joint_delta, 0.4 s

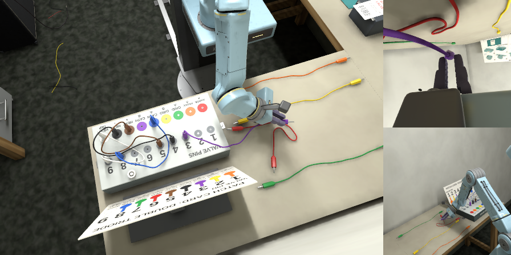R joints 16 43 0 106 60 66 20, 615 -1 69, 37 74 -57, -89 45 0, 12. Torso joints 453. Camera 871 -313 780, -42 7 -91, 30 95 -7

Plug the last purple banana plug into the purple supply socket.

R505482497507485510508488
